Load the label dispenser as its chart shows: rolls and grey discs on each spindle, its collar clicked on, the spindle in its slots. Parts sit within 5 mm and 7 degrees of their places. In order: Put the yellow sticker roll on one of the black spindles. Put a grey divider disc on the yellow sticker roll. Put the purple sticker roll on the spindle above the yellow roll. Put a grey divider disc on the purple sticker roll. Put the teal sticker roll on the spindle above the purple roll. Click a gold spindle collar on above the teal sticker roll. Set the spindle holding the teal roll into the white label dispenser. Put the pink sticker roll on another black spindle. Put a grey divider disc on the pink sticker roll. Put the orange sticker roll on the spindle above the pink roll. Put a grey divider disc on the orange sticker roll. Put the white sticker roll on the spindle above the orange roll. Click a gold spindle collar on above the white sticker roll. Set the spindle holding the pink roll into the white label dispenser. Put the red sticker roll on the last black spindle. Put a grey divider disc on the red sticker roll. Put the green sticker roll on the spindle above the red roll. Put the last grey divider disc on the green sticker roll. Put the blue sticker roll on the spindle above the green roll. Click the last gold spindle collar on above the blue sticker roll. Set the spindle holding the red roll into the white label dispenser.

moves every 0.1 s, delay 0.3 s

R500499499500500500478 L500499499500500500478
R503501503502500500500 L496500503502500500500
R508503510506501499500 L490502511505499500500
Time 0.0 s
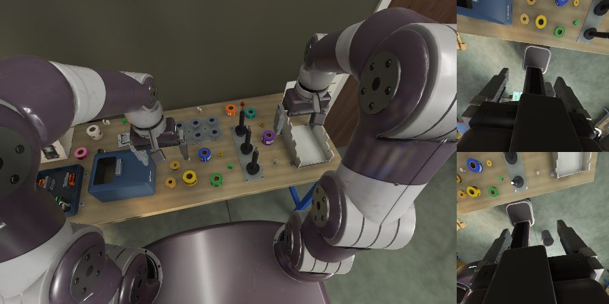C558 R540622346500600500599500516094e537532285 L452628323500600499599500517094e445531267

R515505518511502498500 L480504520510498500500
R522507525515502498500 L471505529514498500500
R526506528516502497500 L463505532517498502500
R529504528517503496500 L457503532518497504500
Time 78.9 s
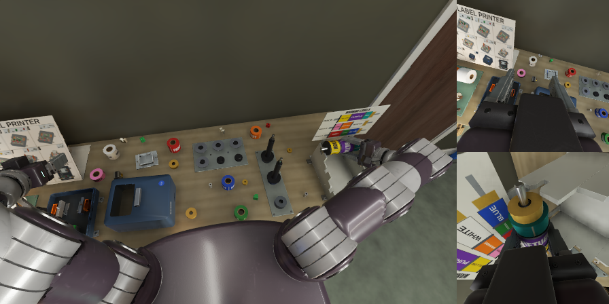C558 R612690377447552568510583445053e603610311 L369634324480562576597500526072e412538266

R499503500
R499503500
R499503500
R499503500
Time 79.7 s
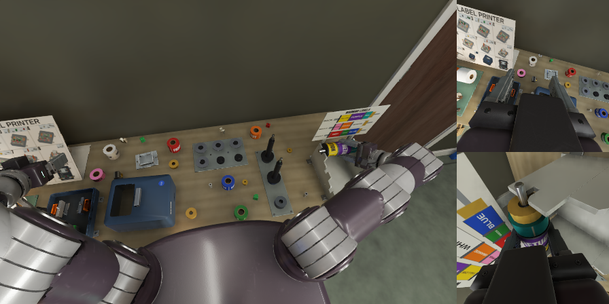C558 R611695378447551568510583445053e602615311 L369634324480562576597500526072e412538266

R499504498
R500503499
R499503499
R499503499
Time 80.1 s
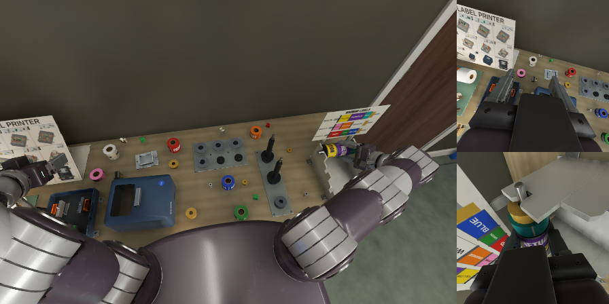C558 R611698378447551568510583445053e602618311 L369634324480562576597500526072e412538266

hold
R499498499
R499498499
hold
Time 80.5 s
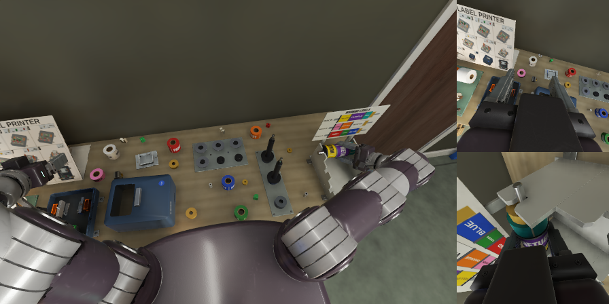C558 R612699378447551568510583445053e602621311 L369634324480562576597500526072e412538266

hold
hold
hold
R499499499500500500511
hold
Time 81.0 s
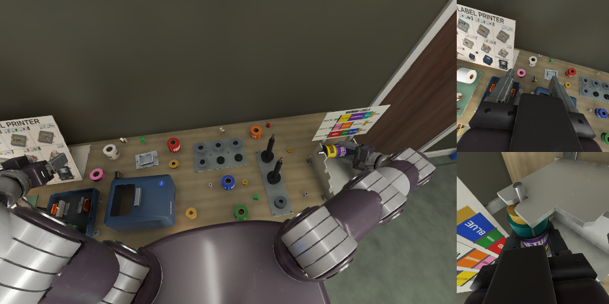C558 R612699378447551568510583445053e602620311 L369634324480562576597500526072e412538266

hold
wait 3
R504494493 L497506504500496499500
R509489487 L495513510499492499500
R513485480 L493521516499488499500
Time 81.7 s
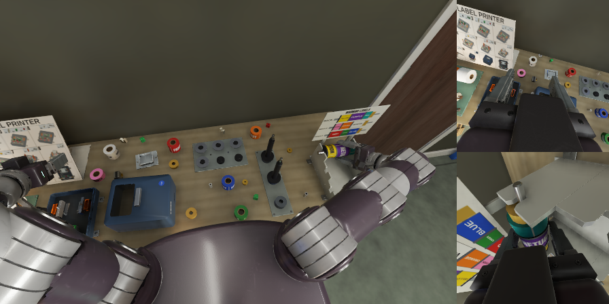C558 R611699378447551568510583445064e602620311 L369634324480562576597500526072e412538266

R514483473500499500506 L491527520499484498500
R511482467 L490530521498482498500
R507481464 L491531520498482498500
R503478466 L492532520498482498500
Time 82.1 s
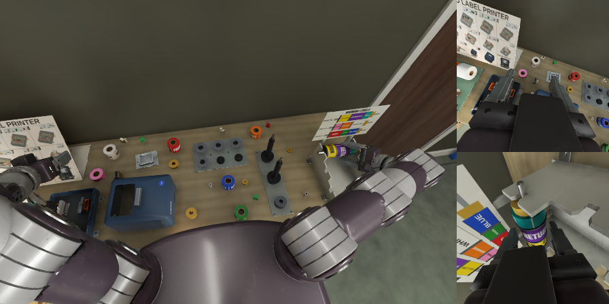C558 R615695373448551568510583445064e605616308 L367639329472563573593499536072e409541271

R500475473 L492532519498482498500
R497474491 L492532519498482497500
R495474508 L492533518498482497500
R494477524 L493534518498483498500
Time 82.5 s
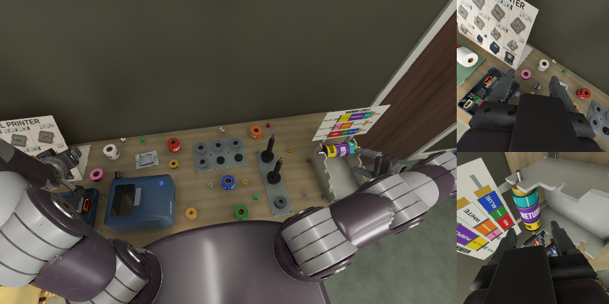C558 R619687359448552568510583445070e609606300 L363653338456566561580498560072e406550286

R495481532 L494534517498483498500
R497487528 L495535515498482498500
R499493519 L496535514499482498500
R500496509 L496535512499482498500
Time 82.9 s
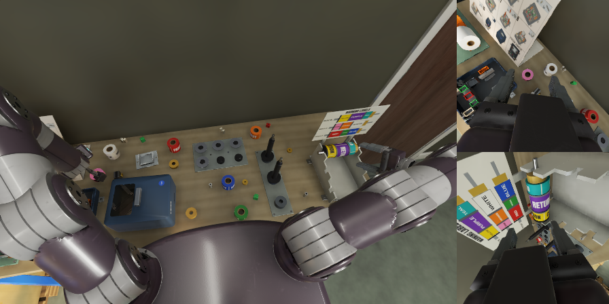C558 R618677361447552567510583445070e607596301 L360668347445570546561497579072e406562302

L495535510498482498500
L495536508498483498500
L495536507499484498500
L496529504499487498500
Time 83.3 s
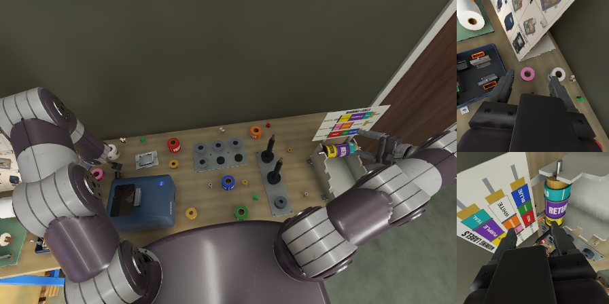C558 R617673370447552567510583445070e605596305 L358684353437572527537498593072e408577314

L497519501499491498500
L498509500500495499500
hold
hold
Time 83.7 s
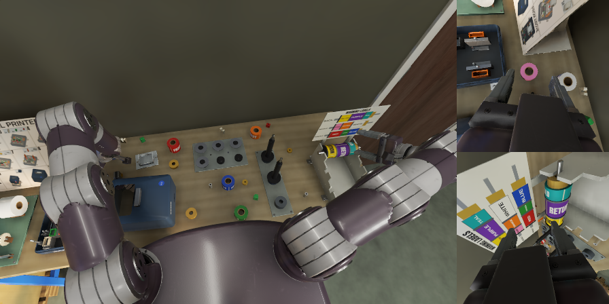C558 R617673370447551567510583445070e605596305 L356698356434575511516500599072e409594322

hold
hold
hold
L498500499
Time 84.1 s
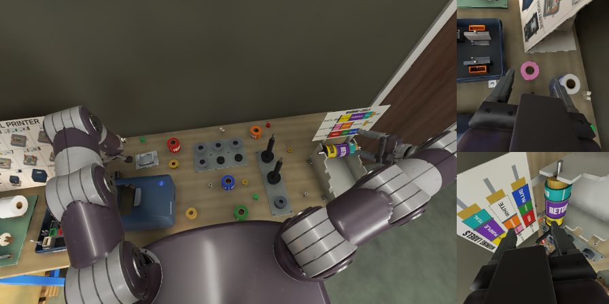C558 R617673370447551567510583445070e605596305 L356701356435576506510500600072e409596323

L497499499
hold
hold
hold
L495508497
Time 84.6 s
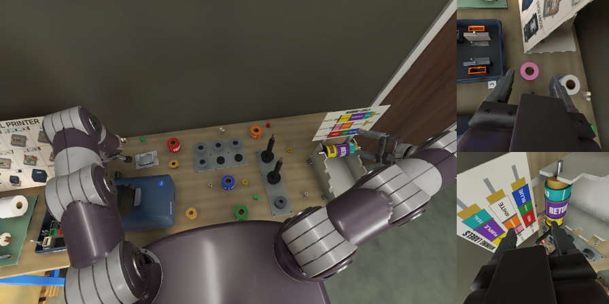C558 R617673370447551567510583445070e605596305 L355701356435576506510500600072e408597322

L491518497
L486528497
L483532498
L484529499
L488523500
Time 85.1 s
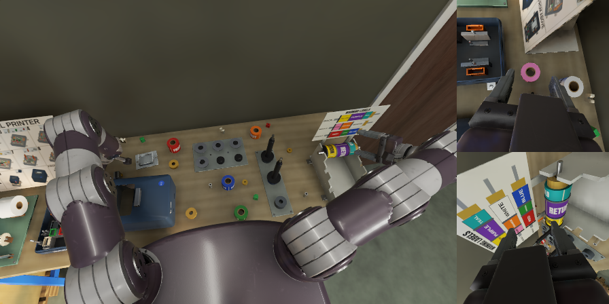C558 R617673370447551567510583445070e605596305 L353705356435576506510500600072e407600322

L491517500
L494513500
L496507499
hold
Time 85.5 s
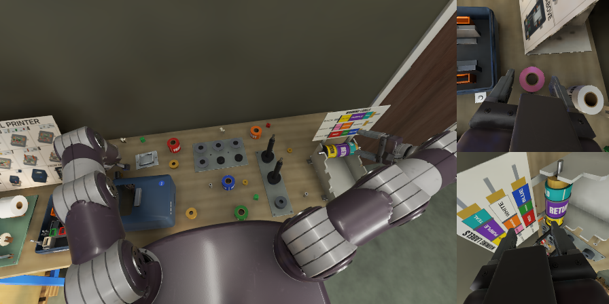C558 R618673370447551567510583445070e605596305 L347718356435576506510501600072e404614321

hold
L500499499500500500478
hold
hold
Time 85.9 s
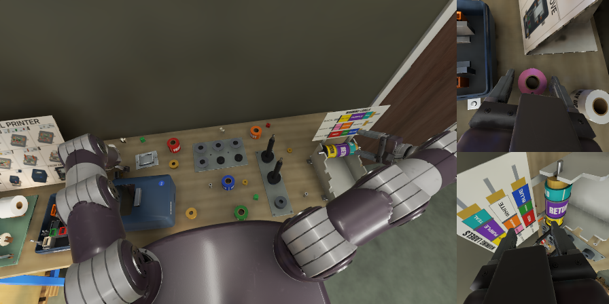C558 R618673370447551567510583445070e605596305 L346722356435576506510500600072e403619320

hold
hold
L499500499501500500495
hold
L500500499500500500500
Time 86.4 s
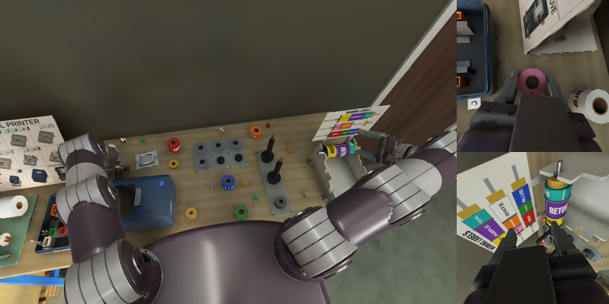C558 R617673370447551567510583445070e605596305 L346721356435576506510500600054e403619320

hold
hold
L500490499500501500500
L502480499500504500500
